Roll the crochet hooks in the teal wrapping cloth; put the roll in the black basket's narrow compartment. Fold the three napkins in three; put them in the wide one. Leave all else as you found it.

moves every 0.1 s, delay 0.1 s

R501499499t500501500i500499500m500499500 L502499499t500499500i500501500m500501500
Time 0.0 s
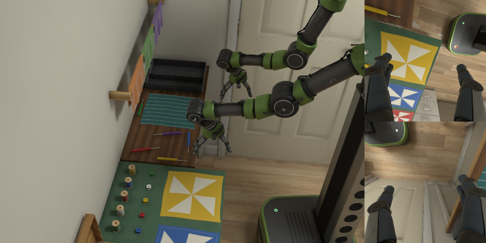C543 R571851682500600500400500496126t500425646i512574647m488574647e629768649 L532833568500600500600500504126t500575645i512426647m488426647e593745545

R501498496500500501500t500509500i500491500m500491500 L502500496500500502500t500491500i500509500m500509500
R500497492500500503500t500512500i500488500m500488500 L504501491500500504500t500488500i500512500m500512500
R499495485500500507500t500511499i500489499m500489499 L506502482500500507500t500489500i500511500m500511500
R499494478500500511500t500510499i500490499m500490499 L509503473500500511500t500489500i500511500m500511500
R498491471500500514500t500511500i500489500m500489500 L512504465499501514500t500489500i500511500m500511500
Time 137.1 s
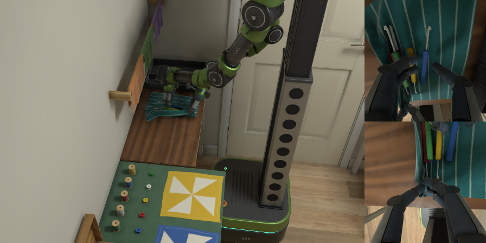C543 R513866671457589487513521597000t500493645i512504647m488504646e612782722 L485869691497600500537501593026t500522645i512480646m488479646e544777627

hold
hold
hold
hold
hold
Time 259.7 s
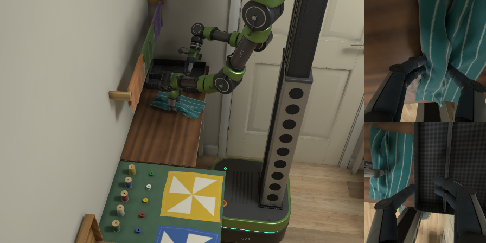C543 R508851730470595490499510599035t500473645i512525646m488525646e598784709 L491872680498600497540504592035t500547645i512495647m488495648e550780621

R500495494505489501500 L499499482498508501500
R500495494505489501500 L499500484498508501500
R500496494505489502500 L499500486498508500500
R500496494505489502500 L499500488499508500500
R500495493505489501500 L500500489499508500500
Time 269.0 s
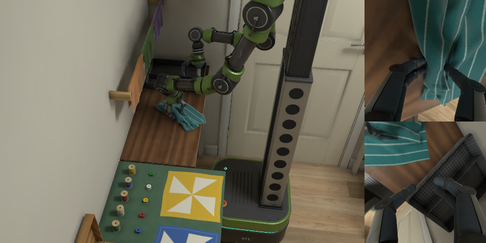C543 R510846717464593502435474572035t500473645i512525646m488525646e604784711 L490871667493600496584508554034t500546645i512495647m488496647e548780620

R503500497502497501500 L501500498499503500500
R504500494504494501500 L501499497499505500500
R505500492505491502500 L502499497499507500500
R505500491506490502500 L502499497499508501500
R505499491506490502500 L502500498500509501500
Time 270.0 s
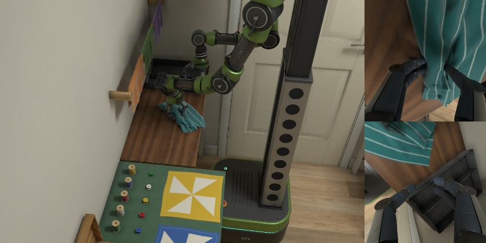C543 R514847711459591505423462551035t500473645i512525646m488525646e609783713 L491871666492600497592509537034t500546645i512495647m488496647e547780621

R511502491506490503500 L504500500499509500500
R513503491506491504500 L504500500499509500500
R515504491506491505500 L504500500500509500500
R516506491506491506500 L504500500500509500500
R517506491506491506500 L504500500500509500500
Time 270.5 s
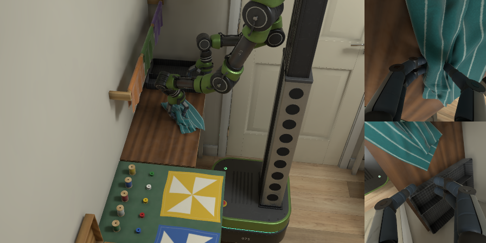C543 R518848708453588508419454537035t500473645i512525646m488525646e616781716 L492871666492600498596508525034t500546645i512495647m488496647e547779621

R518506491506491506500 L504500500500509500500
R518506491506492506500 L504500500500509501500
R518506491506492506500 L504500500500509501500
R518506491506492505500 L504500500500509501500
R518506491505491505500 L504500500500509500500
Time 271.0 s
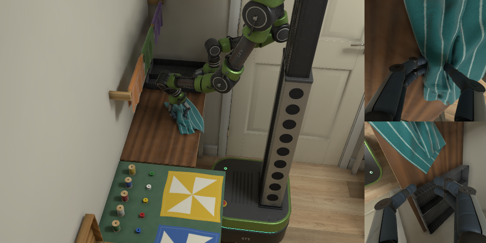C543 R525851704445583509420445523035t500473645i512525646m488525646e624778722 L494871666491600499599509513034t500546645i512495647m488496647e548779622

R519507491505492506500 L505500500500509500500
R519507491505493506500 L506500500500509500500
R520508491504495507500 L507500500500509500500
R521510491503496507500 L509500500500509500500
R522511491502498507500 L510500500500509500500
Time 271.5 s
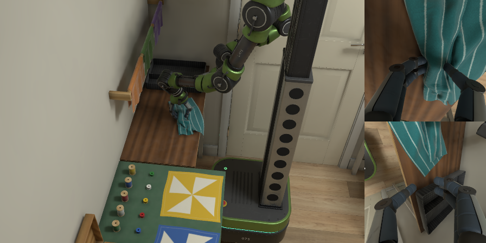C543 R532854700437577509423437512035t500473645i512525646m488525646e629774732 L496871667491600500600509500034t500546645i512495647m488496647e549780622

R522512492501499506500 L511500499500509500500
R521511492501499506500 L512500500500509500500
R519510493501499506500 L512500500500508500500
R515507494 L510500499500506500500
R511505496500500503500 L507500499
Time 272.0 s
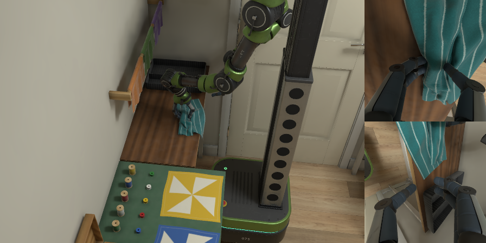C543 R540858698431572510429430510035t500473645i512525646m488525646e626772745 L500871667492600501599508488033t500546645i512495647m488496647e551781621

L504500499500502501500
hold
hold
hold
hold
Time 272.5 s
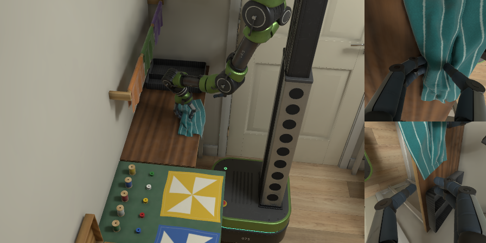C543 R541859697430571510430430510035t500473645i512525646m488525646e625771748 L501871667491600501599509487033t500546645i512495647m488496647e552781621

hold
hold
hold
hold
hold
hold
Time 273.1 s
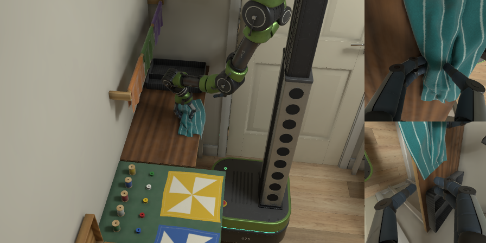C543 R541859697430571510430430510035t500473645i512525646m488525646e625771748 L501871667491600501599509487033t500546645i512495647m488496647e552781621

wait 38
L501500500500501500500
L501500500500502500500
R501500499 L500500499500504500500
L500500499500506500500
L500499499500507500500
L500499499500508500500
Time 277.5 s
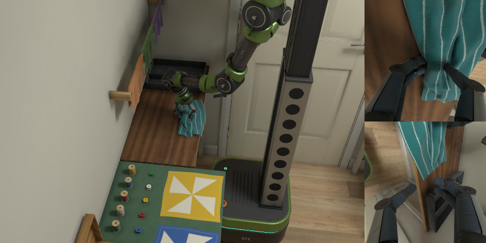C543 R542859697430571510430430510035t500473645i512525646m488525646e625771748 L501871667492600501598509482033t500546645i512495647m488496647e552781621

L501500499500508500500
L501500499500509500500
L501500499500509500500
L501499499500509500500
L501499499500508500500
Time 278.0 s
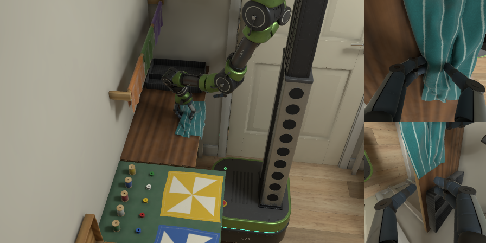C543 R542859697430571510430430510035t500473645i512525646m488525646e625771748 L501871667492600502595508471033t500546645i512495647m488496647e551780622

L502500499500508500500
L502500500500509500500
L503500499500509500500
L503500499500508501500
L503500499500507501500
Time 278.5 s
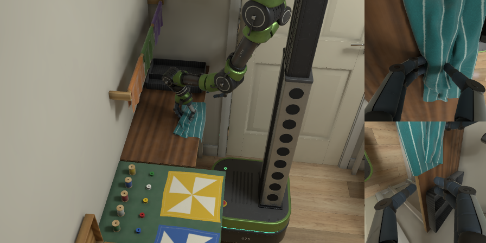C543 R542859697430571510430430510035t500473645i512525646m488525646e625771748 L501871667493600503591508459033t500546645i512495647m488496647e552780623

L502499499500505500500
L502499499500504500500
hold
hold
hold
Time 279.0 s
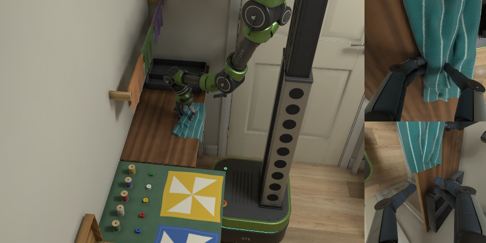C543 R542859697430571510430430510035t500473645i512525646m488525646e625771748 L502871666493600503588508454033t500546645i512495647m488496647e552780623

hold
L501501499
hold
hold
hold
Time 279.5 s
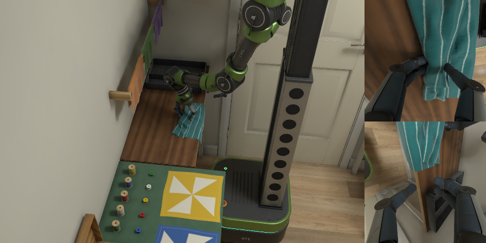C543 R542859697430571510430430510035t500473645i512525646m488525646e625771748 L502871667493600503588508453033t500546645i512496646m488497646e552780623

hold
hold
hold
hold
hold
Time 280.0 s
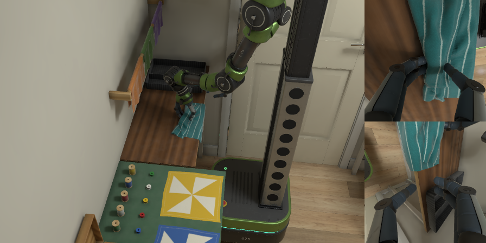C543 R542859697430571510430430510035t500473645i512525646m488525646e625771748 L502871667493600503588508453032t500546645i512496646m488497646e552780623

hold
hold
hold
hold
hold
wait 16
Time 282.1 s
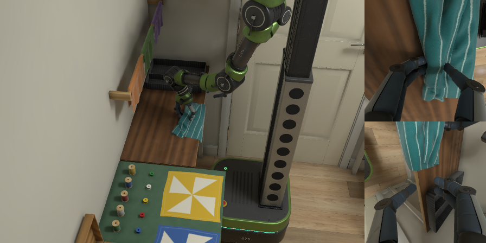C543 R542859697430571510430430510035t500473645i512525646m488525646e625771748 L502871667493600503588508453032t500546645i512496646m488497646e552780623

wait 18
L500501499
L499501499500499500500
L498501499500497500500
L496501499500496500500
L495501499500494500500
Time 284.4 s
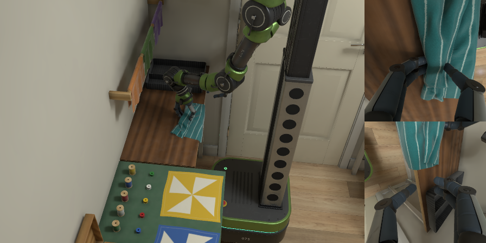C543 R542859697430571510430430510035t500473645i512525646m488525646e625771748 L502871666493600503589508455032t500546645i512496646m488497646e552780623

L494501499501494500500
L494501499501494499500
L494501499500495499500
L495501499500496500500
L497501499500497500500
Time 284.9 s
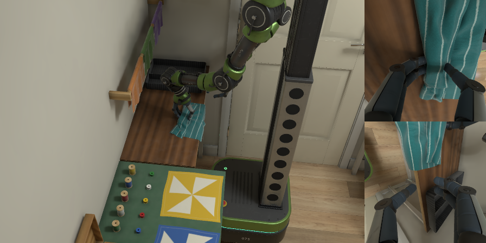C543 R542859697430571510430430510035t500473645i512525646m488525646e625771748 L499871666494600503592507462033t500546645i512496646m488497646e549779624

hold
hold
hold
L500500500
hold
hold
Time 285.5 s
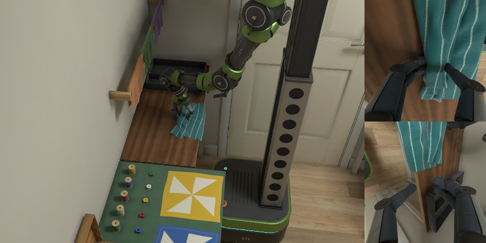C543 R542859697430571510430430510035t500473645i512525646m488525646e625771748 L499871666494600503593507463033t500546645i512496646m488497646e549779624

hold
hold
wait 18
L500500499500498500500
L500501499500497500500
L500501499500495499500
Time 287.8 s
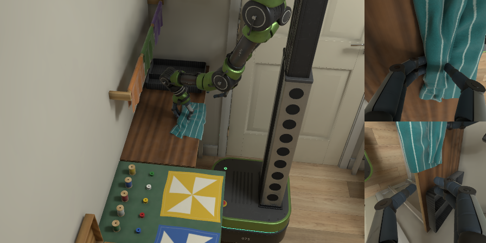C543 R542859697430571510430430510035t500473645i512525646m488525646e625771748 L499871666494600503593507464033t500546645i512496646m488497646e549779624

L501501499499493499500
L501501500499492499500
L501501500499492499500
L501501499500493499500
L502501499500494499500
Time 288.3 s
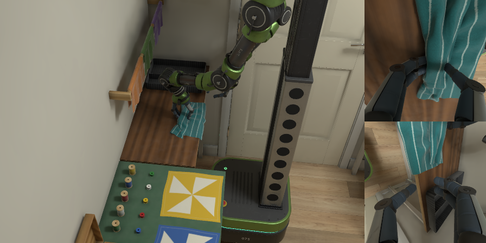C543 R542859697430571510430430510035t500473645i512525646m488525646e625771748 L499871667495600501596505473033t500546645i512496646m488496646e547779624

L502501499
hold
hold
hold
hold
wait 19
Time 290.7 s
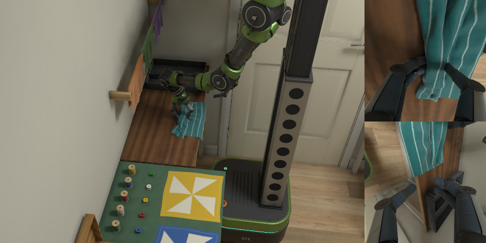C543 R542859697430571510430430510035t500473645i512525646m488525646e625771748 L499871667496600501597504477033t500546645i512496646m488496646e547779624

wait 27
L502500499
Lt500492500i500499500m500500499
Lt500490500i500486501m500487501
L502499499t500488500i500476500m500477500
L501499499t500490500m500482500
Lt500493500i500482499m500481499
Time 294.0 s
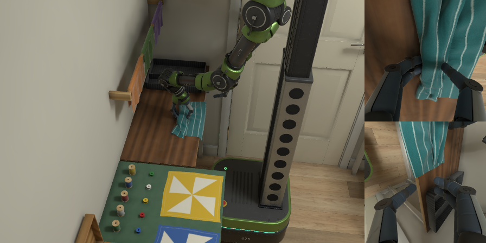C543 R542859697430571510430430510035t500473645i512525646m488525646e625771748 L499871666496600501597504477039t500537645i512480647m488481647e548779624

Lt500497500i500490500m500489500
Lt500499500i500495500m500494500
hold
hold
hold
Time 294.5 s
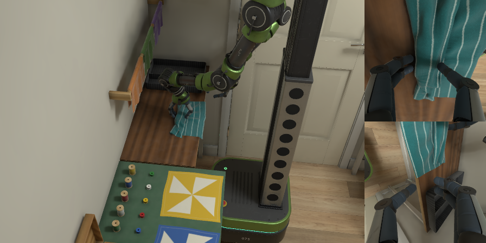C543 R542859697430571510430430510035t500473645i512525646m488525646e625771748 L499871666496600501597504477048t500533646i512468646m488468647e548779624

hold
hold
hold
hold
R501500499500500501500t500497500i500503500m500503500 L501495500t500498500i500501500m500501500
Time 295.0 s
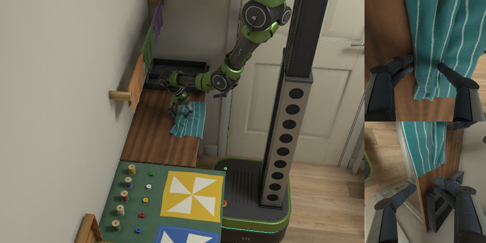C543 R542859697430571510430430510035t500473645i512525646m488525646e625771748 L499871666496600501597504477048t500533646i512468646m488468647e548779624

R501501498t500495500i500505500m500505500 L501490499t500496499i500503500m500503499
R501503497500500502500 L501483499t500491498i500507499m500507499
R501504497500500502500 L501478498500500501500t500500501i500501500m500501500
R502505496501500503500 L503475495501500503500t500503501
R502506496501500503500 L506474491501499505500t500504501
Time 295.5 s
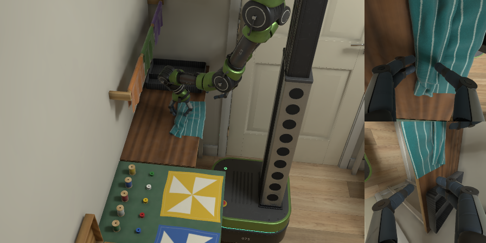C543 R541860697429570510431428510044t500468645i512530646m488530646e622772749 L499866666495600501597505477040t500529645i512472646m488472646e551780622

R502506495501500503500 L512477485502498508500m500498500
R502506495500500503500 L516480480502497511500
R502507495500500503500 L520484475502496513500
R502507495500500504500 L521486473503495515500
R501507495501500504500 L522488472503495516500
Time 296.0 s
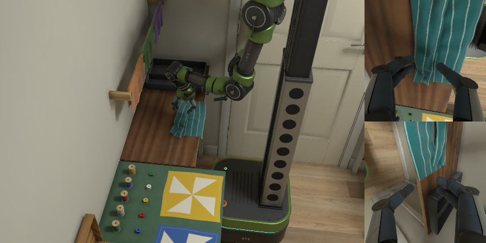C543 R542863695426566510434425510045t500468645i512530646m488530646e618773751 L504857659482598503596518481045t500531646i512470646m488469646e568784610

R501507496501500503500 L523490473503496516500
R501506495500500503500 L524494475503497516500
R501506496500500503500 L525498477503497517500
R502507496500500503500 L525503479502498517500
R502507496501500503500 L526507481502499517500
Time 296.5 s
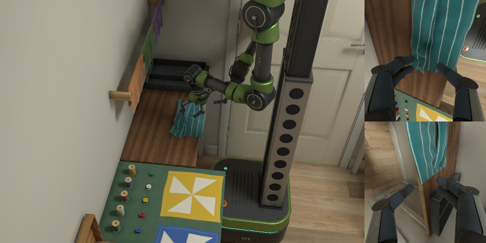C543 R542866693423563511438422509045t500468645i512530646m488530646e613774752 L513854649460591506591540487045t500531646i512470646m488469646e588783594

R501507496501499504500 L526509483502500517500
R501507495 L526511484503500517500
R501507495500500503500 L526512485503500517500
R501507495500500503500 L526512485503500517500
R501507496501500504500 L526514485503501517500
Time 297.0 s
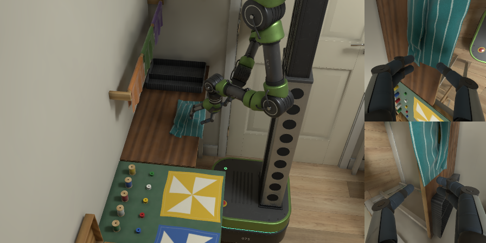C543 R542869692420559511442419508045t500468645i512530646m488530646e607775752 L522858643439579508578561489045t500531646i512470646m488469646e598778577

R500507496 L525517486502501517500
R501507496500500503500 L523521489502501516500
R500506496500500503500 L521524491503500515500
R501506497500500503500 L518526493503500514500
R500506497501500503500 L515525495503500512500
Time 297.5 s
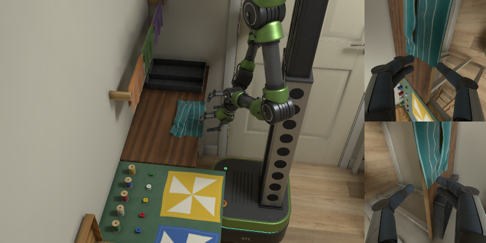C543 R542871690417555511446416508045t500468645i512530646m488530646e603776751 L531866638423563510562578491045t500531646i512470646m488469646e587774563

R501505498 L511521497502501509500
R501503498 L508515498501500506500
R501502499500500501500 L505509499501500504500
hold
hold
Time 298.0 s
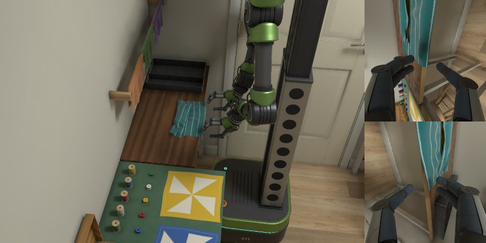C543 R542873689416553512448415507045t500468645i512530646m488530646e601777750 L535873637416553512553585493045t500531646i512470646m488469646e576775564

L501500500
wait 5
R500500501
hold
hold
hold
R499501500 L499502501
R497502499 L497503501
